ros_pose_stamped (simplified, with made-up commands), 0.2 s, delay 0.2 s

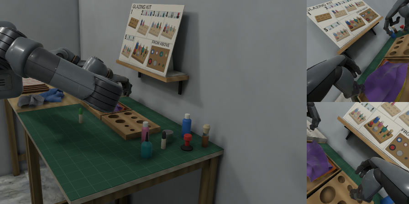R 555 -9 138, 27 6 -96, 94 20 28, 45, tips 16 16 123, 26 78 125, 6 78 124, -13 41 67. L 569 288 139, 36 -19 -92, -81 43 -40, 28, tips 17 -24 123, 26 -69 125, 6 -69 124, -13 -40 66. Base. Camera -39 -1109 531, 55 77 -32, 82 -56 5
right_pose: {position: {x: 0.5549, y: -0.0094, z: 0.1380}, orientation: {x: 0.624, y: 0.768, z: 0.112, w: 0.088}}
right_gripper: {position: 0.0454}
right_thumb: {thumb_x: 0.0162, thumb_y: 0.0161, thumb_z: 0.1234}
right_index: {index_x: 0.0264, index_y: 0.0781, index_z: 0.1247}
right_middle: {middle_x: 0.0056, middle_y: 0.0778, middle_z: 0.1245}
right_ring: {ring_x: -0.0131, ring_y: 0.0406, ring_z: 0.0671}
left_pose: {position: {x: 0.5689, y: 0.2882, z: 0.1388}, orientation: {x: -0.502, y: 0.840, z: -0.175, w: 0.108}}
left_gripper: {position: 0.0285}
left_thumb: {thumb_x: 0.0170, thumb_y: -0.0240, thumb_z: 0.1232}
left_index: {index_x: 0.0255, index_y: -0.0691, index_z: 0.1246}
left_middle: {middle_x: 0.0056, middle_y: -0.0689, middle_z: 0.1242}
left_ring: {ring_x: -0.0131, ring_y: -0.0405, ring_z: 0.0665}
base: {forward: 0.0000, left: 0.0000, turn_left: 0.000}

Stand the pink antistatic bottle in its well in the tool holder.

right_pose: {position: {x: 0.5487, y: -0.0864, z: 0.1377}, orientation: {x: 0.643, y: 0.761, z: 0.062, w: 0.052}}
right_gripper: {position: 0.0451}
right_thumb: {thumb_x: 0.0163, thumb_y: 0.0160, thumb_z: 0.1234}
right_index: {index_x: 0.0266, index_y: 0.0784, index_z: 0.1247}
right_middle: {middle_x: 0.0056, middle_y: 0.0778, middle_z: 0.1244}
right_ring: {ring_x: -0.0132, ring_y: 0.0406, ring_z: 0.0672}
left_pose: {position: {x: 0.5519, y: 0.2834, z: 0.1443}, orientation: {x: -0.434, y: 0.884, z: -0.154, w: 0.077}}
left_gripper: {position: 0.0283}
left_thumb: {thumb_x: 0.0171, thumb_y: -0.0241, thumb_z: 0.1232}
left_index: {index_x: 0.0256, index_y: -0.0690, index_z: 0.1247}
left_middle: {middle_x: 0.0056, middle_y: -0.0693, middle_z: 0.1240}
left_ring: {ring_x: -0.0133, ring_y: -0.0402, ring_z: 0.0664}
